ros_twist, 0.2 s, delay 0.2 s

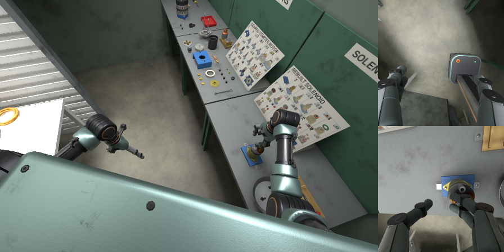R 537 -235 940, 13 7 -99, -87 -47 -15, 33, tips 0 -25 146, 12 26 147, -12 24 147. L 293 360 979, 0 0 -100, 0 -100 0, 126, tips 0 75 145, 12 -74 147, -12 -74 147. Base. Camera 117 18 1660, 49 12 -86, 25 -97 0

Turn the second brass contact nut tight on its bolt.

right_twist: {linear: {x: 0.000, y: 0.000, z: 0.000}, angular: {x: 0.00, y: 0.00, z: 0.00}}
right_gripper: {position: 0.032}
right_thumb: {thumb_x: 0.000, thumb_y: 0.000, thumb_z: 0.000}
right_index: {index_x: 0.000, index_y: -0.010, index_z: 0.002}
right_middle: {middle_x: 0.000, middle_y: -0.011, middle_z: 0.000}
left_twist: {linear: {x: 0.000, y: 0.000, z: 0.000}, angular: {x: 0.00, y: 0.00, z: 0.00}}
left_gripper: {position: 0.126}
left_thumb: {thumb_x: 0.000, thumb_y: 0.000, thumb_z: 0.000}
left_index: {index_x: 0.000, index_y: 0.000, index_z: 0.000}
left_middle: {middle_x: 0.000, middle_y: 0.000, middle_z: 0.000}
cmd_vel: {linear: {x: 0.000, y: 0.000}, angular: {z: 0.00}}
